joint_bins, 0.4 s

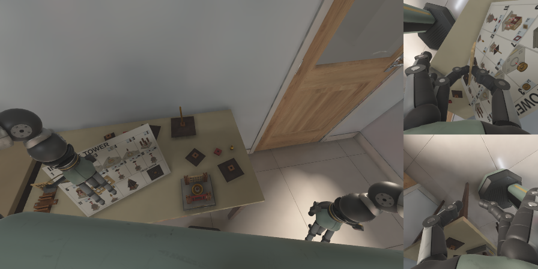R joints 69 85 -119 119 -44 -23 -49, 262 -420 113, 0 1 -100, -96 28 0, 30, tips 0 -25 145, 23 101 131, 0 23 146, -23 100 131. L joints 67 92 -88 129 -73 -8 -2, 293 410 245, -6 -6 -100, 61 79 -9, 0, tips 0 9 144, 23 -78 145, 0 -7 146, -23 -77 145. Torso joints 913. Base. Camera 124 7 849, 57 5 -82, 9 -100 0

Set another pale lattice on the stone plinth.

128 128 128 128 128 128 128 59 128 128 128 128 128 128 128 128 128 128 128 128 147 65 115 141 116 113 248 0 128 128 128 128 128 128 128 128 128 128 128 128 128 128 128 128
